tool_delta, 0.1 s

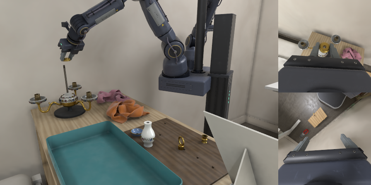R 534 84 1639, 0 100 0, -100 0 3, 110. L -379 121 1032, -53 70 48, 67 0 74, 35. Base. Camera 430, -1 29 96, 100 2 0

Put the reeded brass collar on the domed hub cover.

R500500500 L507496521501501500465 B500500500
